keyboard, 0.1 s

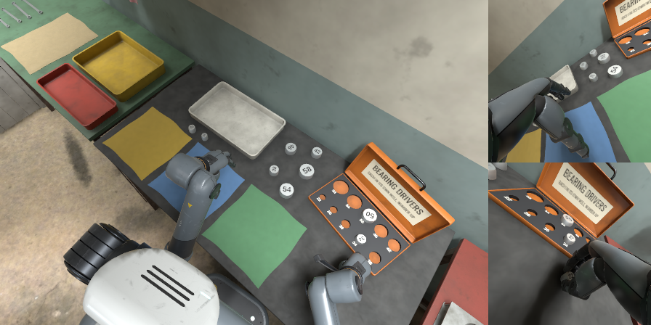R 329 951 136, 0 100 0, 83 0 56, 14, tips 17 32 123, 25 62 124, 6 63 124, -13 40 61. L -76 804 390, 0 100 0, -54 0 -84, 96, tips 17 13 122, 29 -106 123, 6 -107 125, -18 -107 121. Base. Camera 977, 0 88 48, 100 0 0

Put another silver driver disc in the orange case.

R> r1 x14
